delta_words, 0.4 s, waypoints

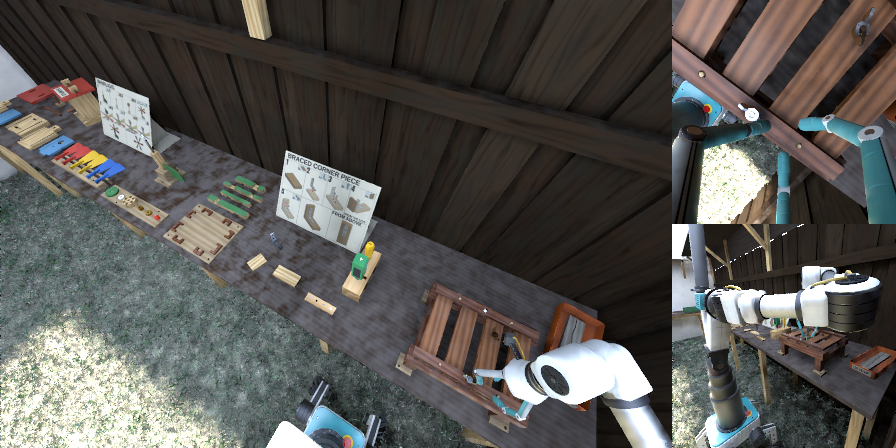R 398 819 58, -1 100 0, 93 1 -36, 40, tips 0 -24 199, 23 13 199, -24 14 199. Base. Camera 989, -1 82 57, 100 1 0

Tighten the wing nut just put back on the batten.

R left 43 up 4 away 16 tipaway 0 open 2t500498500i500500500m499500500 B500500500
